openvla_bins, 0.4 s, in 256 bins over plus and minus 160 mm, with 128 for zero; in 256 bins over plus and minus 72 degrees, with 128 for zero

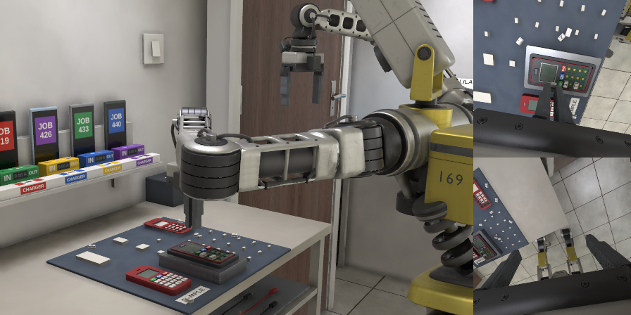R 166 -147 1374, -2 98 20, 73 -12 67, 110. L -89 134 1111, -3 98 21, 80 14 -58, 7. Base. Camera 466, 2 -98 -20

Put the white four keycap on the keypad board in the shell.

128 128 128 128 128 128 255 146 160 112 128 124 127 11 128 128 128
